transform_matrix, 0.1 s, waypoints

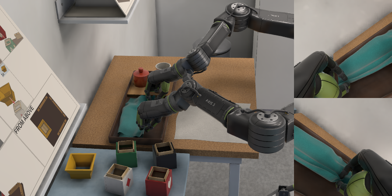R 640 26 30, 31 2 -95, 95 -1 31, 0, tips 16 37 123, 16 56 124, 6 44 63, -10 42 57, -22 42 51. L 639 206 32, 32 -4 -95, -95 -1 -31, 0, tips 16 -38 123, 17 -56 124, 6 -45 63, -10 -42 57, -22 -41 51. Base. Camera 366 1485 937, 17 -84 -52, -99 -16 -6
right matrix: 0.000 0.952 0.307 0.640 1.000 -0.006 0.018 0.026 0.019 0.307 -0.952 0.030; gripper: 0.000; thumb: 0.016 0.037 0.123; index: 0.016 0.056 0.124; middle: 0.006 0.044 0.063; ring: -0.010 0.042 0.057; little: -0.022 0.042 0.051
left matrix: -0.002 -0.949 0.315 0.639 -0.999 -0.010 -0.037 0.206 0.038 -0.315 -0.948 0.032; gripper: 0.000; thumb: 0.016 -0.038 0.123; index: 0.017 -0.056 0.124; middle: 0.006 -0.045 0.063; ring: -0.010 -0.042 0.057; little: -0.022 -0.041 0.051
base: 0.000 0.000 0.000

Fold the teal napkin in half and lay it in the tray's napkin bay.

right matrix: 0.001 0.952 0.306 0.637 1.000 -0.006 0.017 0.025 0.018 0.306 -0.952 0.032; gripper: 0.028; thumb: 0.015 0.011 0.125; index: 0.015 0.082 0.126; middle: 0.006 0.044 0.069; ring: -0.010 0.042 0.060; little: -0.021 0.040 0.056
left matrix: -0.002 -0.949 0.315 0.635 -0.999 -0.010 -0.037 0.206 0.038 -0.315 -0.948 0.034; gripper: 0.028; thumb: 0.015 -0.011 0.126; index: 0.015 -0.083 0.126; middle: 0.006 -0.044 0.070; ring: -0.010 -0.041 0.062; little: -0.021 -0.039 0.056
